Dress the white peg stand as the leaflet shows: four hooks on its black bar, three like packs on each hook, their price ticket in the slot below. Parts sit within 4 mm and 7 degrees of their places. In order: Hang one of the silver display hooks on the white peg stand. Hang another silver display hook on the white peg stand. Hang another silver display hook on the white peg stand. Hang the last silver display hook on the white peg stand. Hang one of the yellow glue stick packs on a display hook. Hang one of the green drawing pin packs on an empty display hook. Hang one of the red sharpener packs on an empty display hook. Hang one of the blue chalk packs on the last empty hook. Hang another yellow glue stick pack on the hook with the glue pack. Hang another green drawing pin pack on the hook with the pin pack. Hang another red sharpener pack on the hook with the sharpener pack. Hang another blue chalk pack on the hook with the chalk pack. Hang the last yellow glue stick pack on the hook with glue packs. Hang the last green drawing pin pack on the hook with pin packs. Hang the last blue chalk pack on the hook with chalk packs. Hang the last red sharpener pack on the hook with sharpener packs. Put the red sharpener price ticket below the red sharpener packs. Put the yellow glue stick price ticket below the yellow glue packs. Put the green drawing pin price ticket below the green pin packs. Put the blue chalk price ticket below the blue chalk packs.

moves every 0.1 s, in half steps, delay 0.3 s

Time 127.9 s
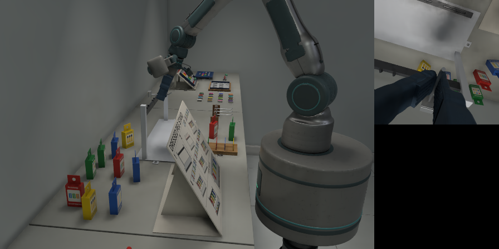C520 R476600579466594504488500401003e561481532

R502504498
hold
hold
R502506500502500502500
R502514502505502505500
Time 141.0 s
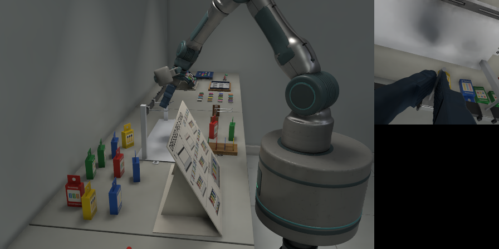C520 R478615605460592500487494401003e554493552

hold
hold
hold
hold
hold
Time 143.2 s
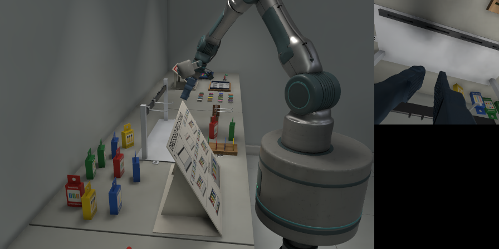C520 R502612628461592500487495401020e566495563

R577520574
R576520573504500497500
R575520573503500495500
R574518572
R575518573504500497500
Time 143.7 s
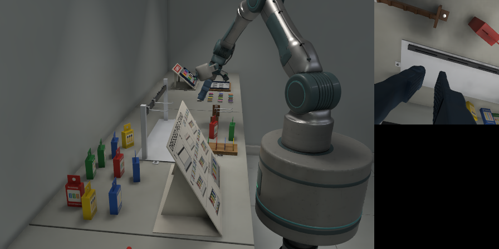C520 R520618647462593502488497401020e574503575

R572518569
R566516561
R556516553504500497500
R544522540
R532528528
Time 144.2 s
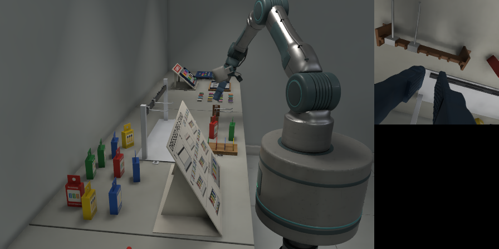C520 R541624667465593503488499401020e582514587

R518530516
R509526507
R504516500
hold
hold
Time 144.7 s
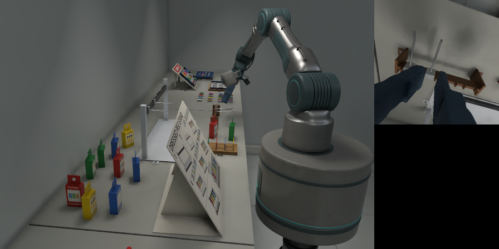C520 R553631679465594504488500401020e587525594

hold
R500510498
R500524498500502502500
R500536498
R502538498
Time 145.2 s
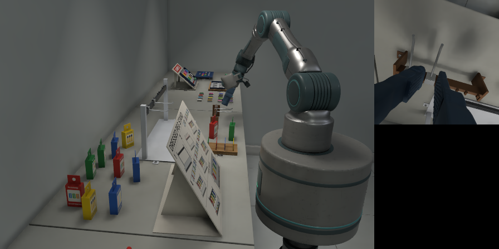C520 R553634680466594504488500401020e587526595

R502540496
R502538498
R502528502
R503518506
R502506504
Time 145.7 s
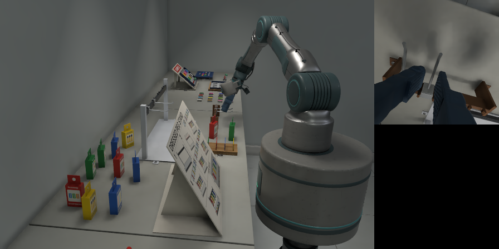C520 R553643680465594504487500401020e587532597

hold
hold
hold
hold
R502496498500500502480
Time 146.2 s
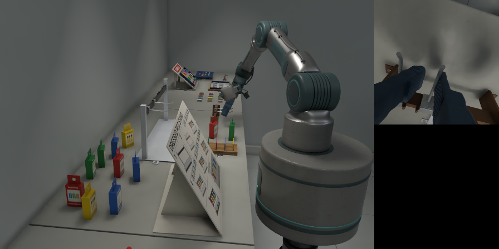C520 R553649681465594504487500401020e587536599

hold
hold
hold
hold
hold
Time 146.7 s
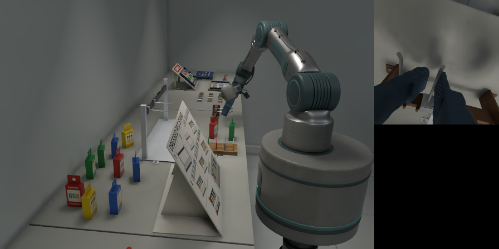C520 R553649681464593504487500401005e587536599

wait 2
R500482496
R500466496
R500448496
R495440493
R480440486
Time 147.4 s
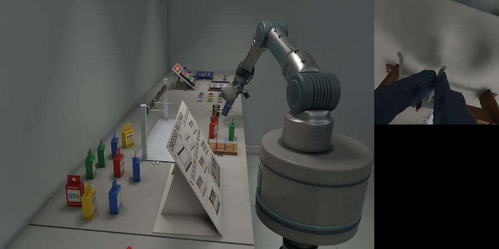C520 R553649681464593504487500401003e587535599

R465446476
R452454463
R440458454
R432460449
R423456444
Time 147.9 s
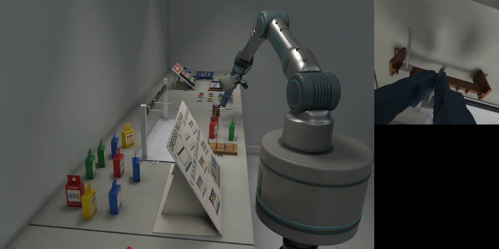C520 R549635678464593505487500401003e585525594

R421454442500500498500
R421454440
R421454442
R421454442
R419454442
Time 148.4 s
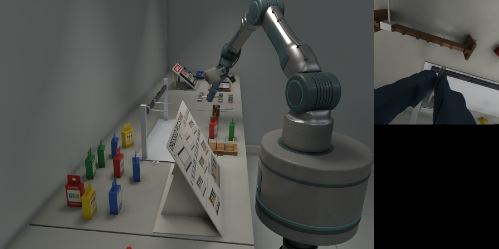C520 R532625666465593505487500401003e576512584

R419454442
R421454442
R423456442
R426458444
R430458449
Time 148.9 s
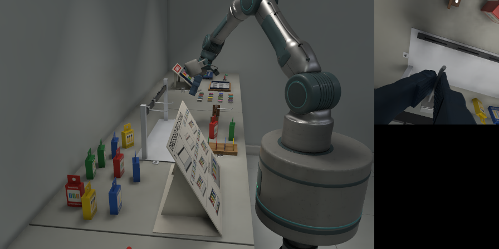C520 R510613651466594505487501401003e566503572

R443466458
R454474465
R465486472
R471500477
R482516486
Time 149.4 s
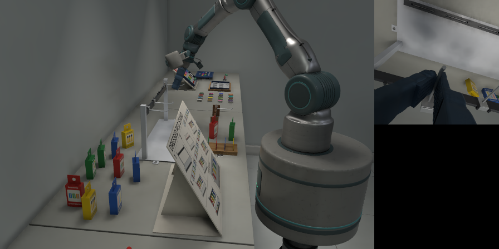C520 R489602637466594505487501401003e559498563

R493522493
R500514496
hold
hold
hold
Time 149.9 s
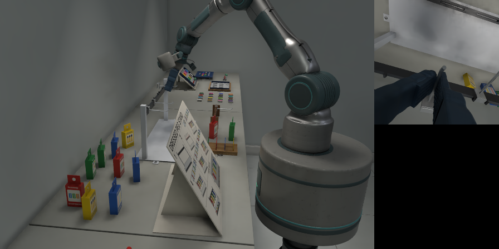C520 R482604632466594505487500401003e556499562

R502506496496500498500
R504514496492500499500
R502516498492500499500
R502512498
R501512496498500500500
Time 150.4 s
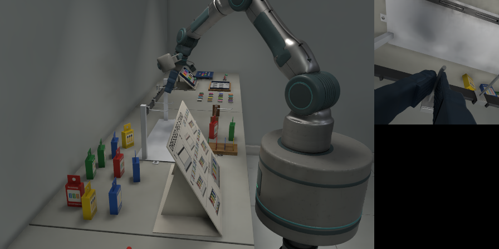C520 R482606632466594503487498401003e555500562

R503512495
R503516497
R501522498
R500518498
R501514498
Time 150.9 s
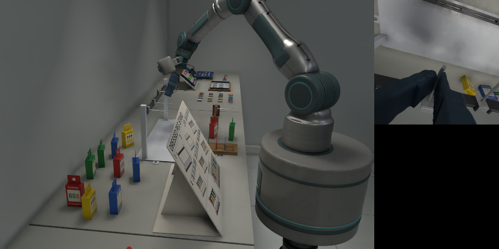C520 R482610632466594500487495401003e554503565

R501510498
hold
hold
R501498498500500498514
hold
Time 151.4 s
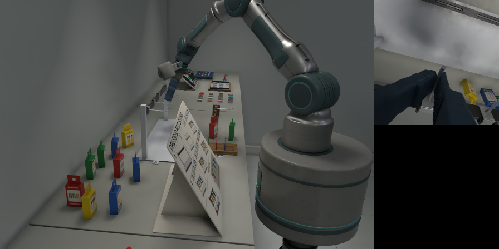C520 R482615632466594499487495401003e553505566

hold
hold
hold
hold
hold
hold
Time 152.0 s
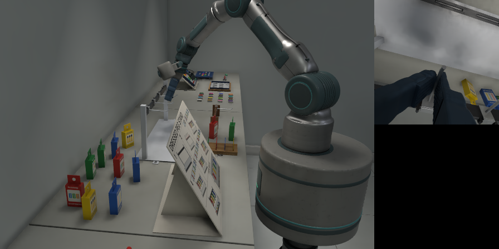C520 R482615632466594499487495401003e553505566

hold
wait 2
R501484494
R500470492
R505458497
R514454505
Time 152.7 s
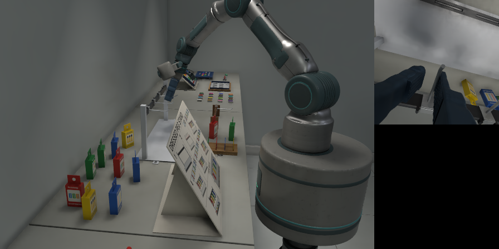C520 R482615632467594499487495401020e553505566

R525462519
R539476528
R550486538
R560492545502500501500
R571496555
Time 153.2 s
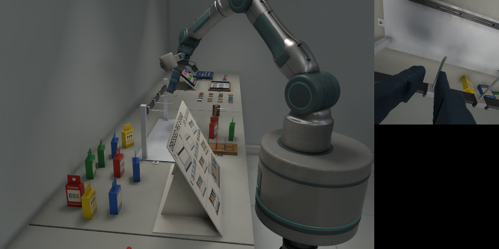C520 R486606634467594499487495401020e556502565

R578496562502500500500
R582500566502500500500
R582506566504500499500
R583512564
R582516566
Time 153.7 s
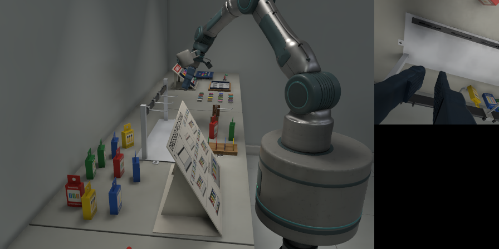C520 R503605649466594500487496401020e564503571

R581522564502500500500
R579528565504500501500
R578534561
R577538560504500499500
R574542559
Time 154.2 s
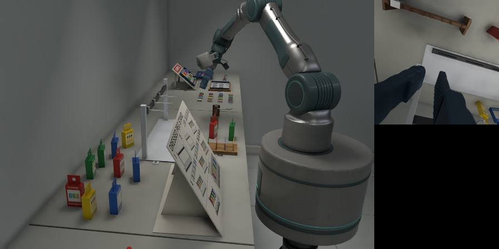C520 R523609666466594501488497401020e573510582

R573544558
R568540553504502499500
R561538546
R547536536
R533540526502500500500
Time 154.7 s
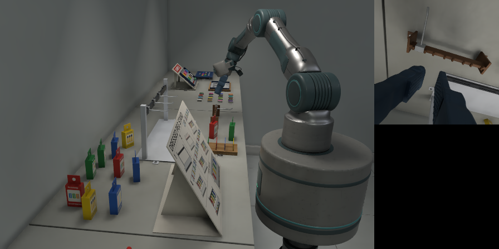C520 R545622684466594503488499401020e583525593

R518538514
R508530503
R502514498
R502502496
hold
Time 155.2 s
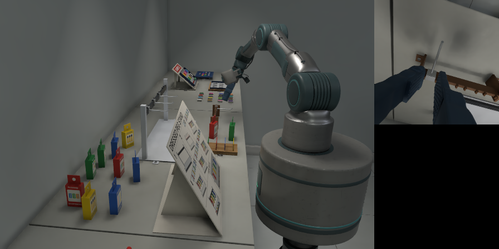C520 R555633692466594504488500401020e588538600

hold
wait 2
R500510498500500502500
R500524498
R502536498500500502500
R502540498
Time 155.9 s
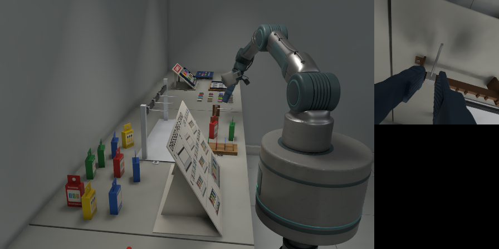C520 R555634692466594505488500401020e588539600

R502542496
R502540498
R500528502
R502518504
R502506502
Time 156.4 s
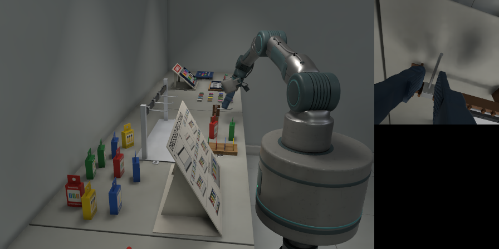C520 R555644692465593504488500401020e588546602

hold
hold
hold
R502498496500500500480
hold
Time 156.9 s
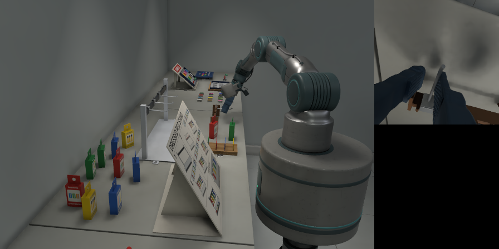C520 R555649693465593504488500401020e588551603

hold
hold
hold
hold
hold
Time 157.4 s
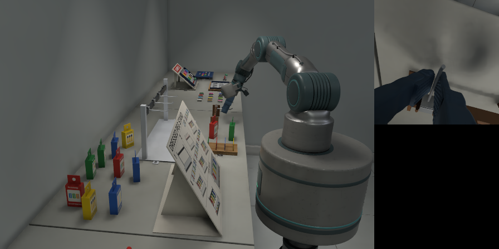C520 R555649693465593504488500401003e588551603

hold
R502480496
R500462496
R500444496
R493438495
R478440486
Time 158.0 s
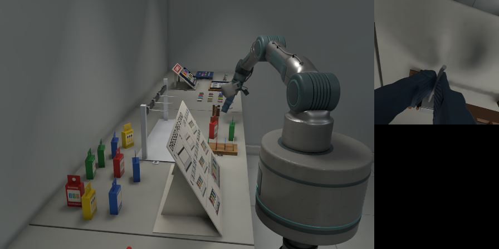C520 R555647693465593504488500401003e588550603

R461444476
R442450468
R431452461
R421452458
R417450455
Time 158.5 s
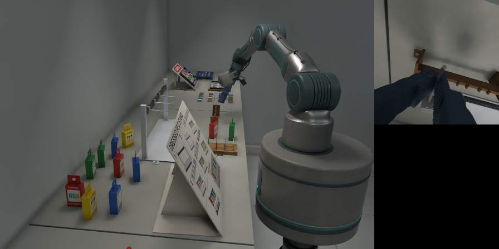C520 R548633690465593505488500401003e586539600

R415450453
R414448453
R413448455
R413448453
R414448453
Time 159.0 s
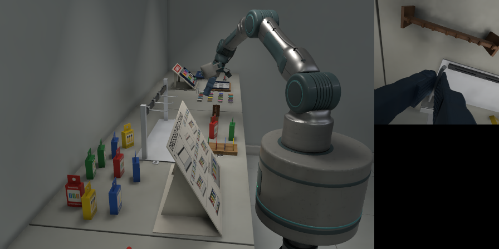C520 R526620679465594505487500401003e575525592

R416448453
R419450456
R423456460
R436462465500500500500
R449468471
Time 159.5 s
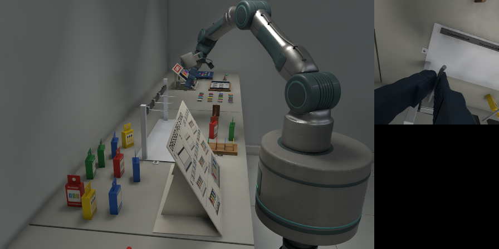C520 R502607668465594505488500401003e564517583

R461482476
R470500481
R481514488
R491522493
R500514496
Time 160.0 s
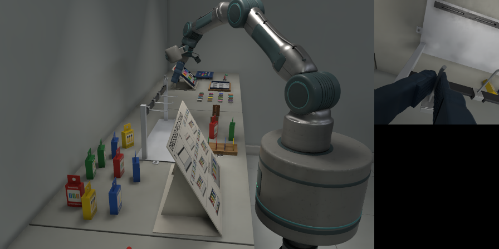C520 R487601660466594505487500401003e557515578

hold
hold
hold
R502506496496500498500
R504514496494502497500
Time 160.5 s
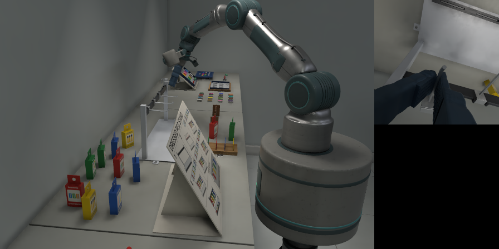C520 R485604659465594504488500401003e555517578

R504518497494502497500
R502514498496500499500
R502512498
R501514496
R501514496
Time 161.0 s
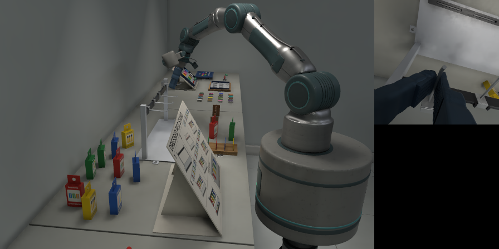C520 R485608659467594501487496401003e554520579

R501516496
R502518498
R502518498
R503510497
hold
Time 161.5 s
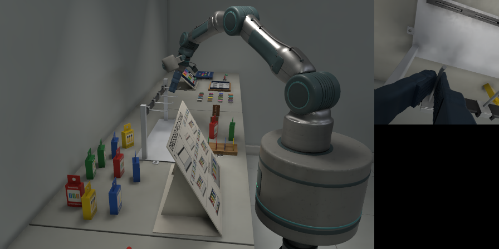C520 R485613659467594500487496401003e553522581

hold
hold
R502496498500500500514
hold
hold
hold
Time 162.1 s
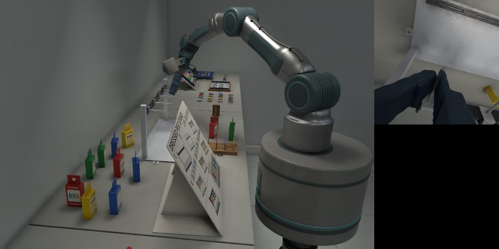C520 R485615659467594500487496401003e553523581

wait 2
E507505
E529518
E560537
E594558
E621575
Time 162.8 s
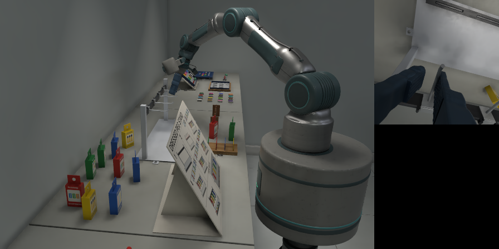C520 R485615659467594500487496401020e553523581

E638586
E642588
E632582
E610568
E577548
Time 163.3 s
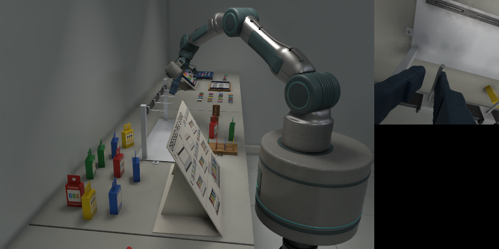C520 R485615659467594500487496401020e553523581

hold
hold
hold
hold
hold
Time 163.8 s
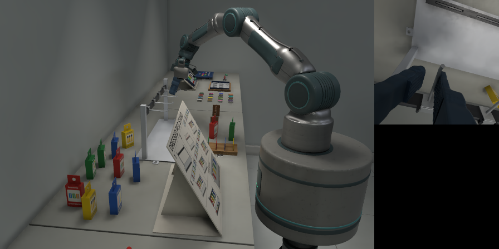C520 R485615659467594500487496401020e553523581

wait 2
R501484494500500500540
R499470490500500500540
R496454486500500500540
R491448481500500500540
R482454468502502498527
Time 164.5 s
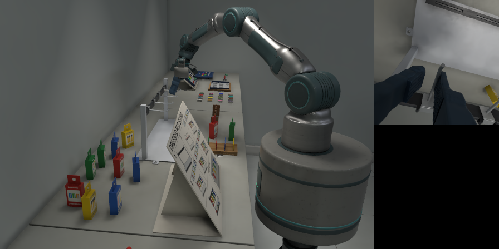C520 R485614659467594500487496401020e553523581

R471468451501506496500
R459474435499510494500
R452476424498514490500
R446476414498516488500
R444478409500518488500
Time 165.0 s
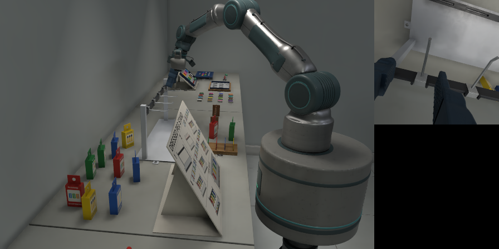C520 R481604652469595501485496401063e552515575

R443486407499518488500
R440494405497518488500
R441502406496518487500
R442508408495518487500
R441518407496518489500
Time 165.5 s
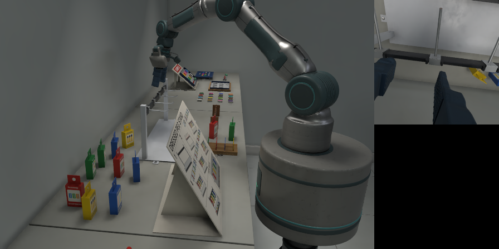C520 R466599630479598505469498405063e544508561

R444526407495518489500
R445534409495518489500
R448542414494518489500
R454556425495516491500
R461568437496512493500
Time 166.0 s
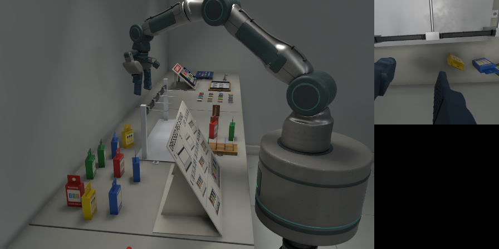C520 R450603606492600504453499412063e531512551

R475572459497506495500
R487568478
R497552490
R501536494
R502518496
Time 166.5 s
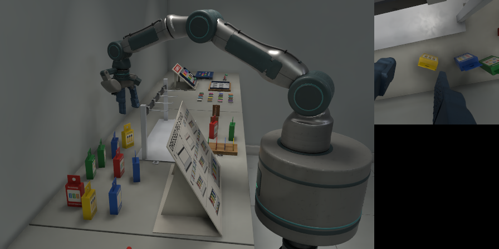C520 R438619588501600500442501418063e518526546

hold
hold
hold
hold
hold
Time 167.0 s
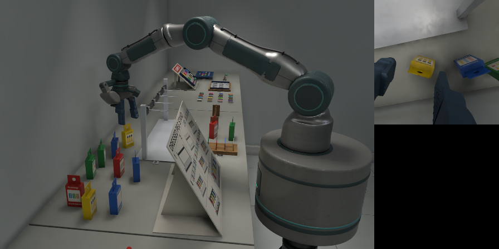C520 R437629587500600500442500418063e517530546

R502496499
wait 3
R504514499
R506530501
R506544501500502500500
R503548498
R502552496
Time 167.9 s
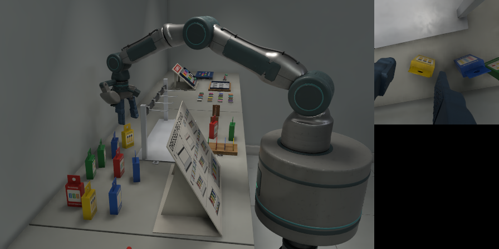C520 R437629587500600500442500418063e516530546

R502548499
R504538502
R505526504
R506512501
R504502499501500502500
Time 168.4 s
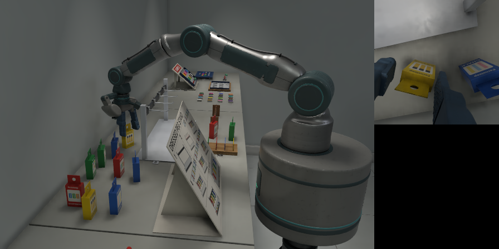C520 R438643587501600500441500419063e514537548

hold
hold
R500496497500500500480
hold
hold
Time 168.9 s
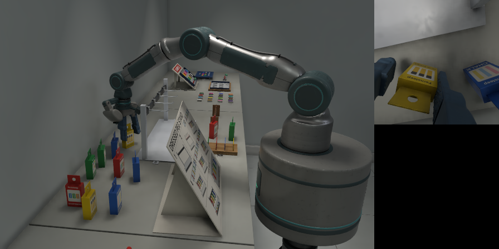C520 R438647588500600500442500419063e514539548

hold
hold
hold
R503482498500500500490
R503466498
R504448499
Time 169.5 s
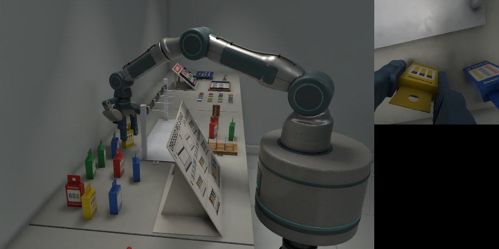C520 R438647588500600500442500419049e514539548

R506438498
R510420500
R517408500
R527398500500496500500
R536396502500492500500
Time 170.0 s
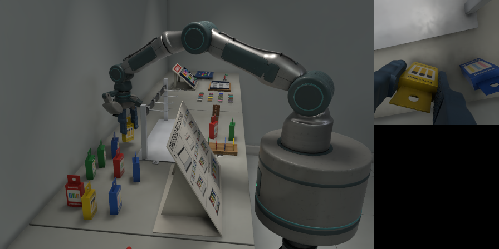C520 R438638588500600500442500419049e516533547

R544400503499486498500
R549404505501484497500
R555408505501484497500
R563410505499484498500
R567412506500482500500
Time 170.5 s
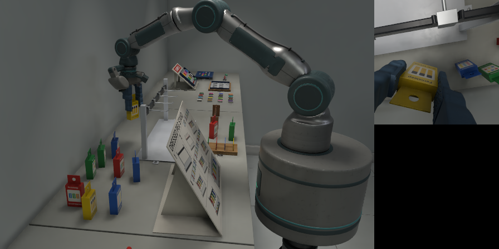C520 R445614589499600500445500416049e525515545

R571416507500482500500
R579428508499482498500
R589444510499484498500
R599470511501484497500
R604496512501482497500
